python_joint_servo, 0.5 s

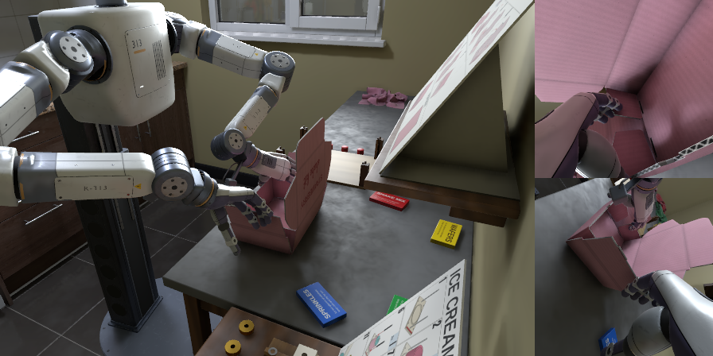R joints 32 76 -53 119 82 -34 -55, 471 -267 130, 44 -5 -90, 18 98 3, 77, tips 16 5 127, 21 94 127, 3 99 126, -12 98 122, -27 97 106. L joints 72 9 -114 103 31 -110 93, 456 68 60, 5 57 -82, -100 -3 -7, 96, tips 14 12 122, 22 -109 122, 2 -109 124, -13 -105 121, -28 -103 102. Torso joints 753. Base. Camera 713 -860 602, -27 84 -47, 95 30 -2
right.servo_j([0.562, 1.332, -0.931, 2.077, 1.435, -0.588, -0.968])
right.gripper.move(0.077)
right.move_thumb(0.016, 0.005, 0.127)
right.move_index(0.021, 0.094, 0.127)
right.move_middle(0.003, 0.099, 0.126)
right.move_ring(-0.012, 0.098, 0.122)
right.move_little(-0.027, 0.097, 0.106)
left.servo_j([1.250, 0.162, -1.983, 1.801, 0.542, -1.925, 1.628])
left.gripper.move(0.096)
left.move_thumb(0.014, 0.012, 0.122)
left.move_index(0.022, -0.109, 0.122)
left.move_middle(0.002, -0.109, 0.124)
left.move_ring(-0.013, -0.105, 0.121)
left.move_little(-0.028, -0.103, 0.102)
torso.move(0.753)
base.move(0.000, 0.000, 0.000)

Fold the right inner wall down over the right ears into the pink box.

right.servo_j([0.486, 1.261, -0.972, 2.048, 1.529, -0.320, -1.108])
right.gripper.move(0.065)
right.move_thumb(0.016, 0.012, 0.127)
right.move_index(0.021, 0.089, 0.127)
right.move_middle(0.004, 0.096, 0.126)
right.move_ring(-0.012, 0.093, 0.122)
right.move_little(-0.028, 0.094, 0.107)
left.servo_j([1.246, 0.162, -1.976, 1.780, 0.563, -1.905, 1.600])
left.gripper.move(0.093)
left.move_thumb(0.015, 0.003, 0.125)
left.move_index(0.021, -0.104, 0.124)
left.move_middle(0.004, -0.105, 0.125)
left.move_ring(-0.013, -0.104, 0.121)
left.move_little(-0.028, -0.103, 0.103)
